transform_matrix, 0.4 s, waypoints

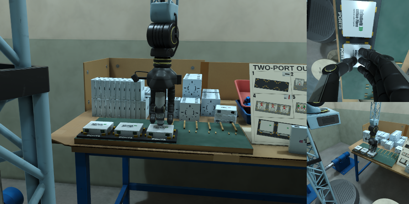R 560 -14 83, 0 1 -100, 93 36 0, 1, tips 0 -14 175, 30 10 178, 0 11 178, -30 10 178. Base. Camera -257 -421 339, 86 46 -21, 47 -88 1
matrix: -0.356 0.935 0.002 0.560 0.935 0.356 0.006 -0.014 0.005 0.004 -1.000 0.083; gripper: 0.001; thumb: 0.000 -0.014 0.175; index: 0.030 0.010 0.178; middle: 0.000 0.011 0.178; ring: -0.030 0.010 0.178
base: 0.000 0.000 0.000

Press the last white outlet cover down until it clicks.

matrix: -0.356 0.935 0.002 0.560 0.935 0.356 0.006 -0.014 0.005 0.004 -1.000 0.094; gripper: 0.016; thumb: 0.000 -0.022 0.176; index: 0.030 0.021 0.178; middle: 0.000 0.021 0.178; ring: -0.030 0.021 0.178
